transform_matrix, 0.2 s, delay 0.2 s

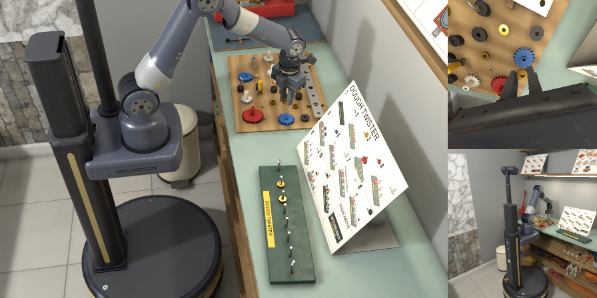R 538 72 102, 0 0 -100, 58 -81 -1, 21. Base. Camera 192 -1176 1162, 7 70 -71, 99 -12 -2
matrix: 0.815 0.580 -0.004 0.538 0.580 -0.815 0.003 0.072 -0.002 -0.005 -1.000 0.102; gripper: 0.021
base: 0.000 0.000 0.000

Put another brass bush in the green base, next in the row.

matrix: 0.854 0.520 -0.001 0.516 0.520 -0.854 -0.001 -0.029 -0.002 0.000 -1.000 0.101; gripper: 0.017
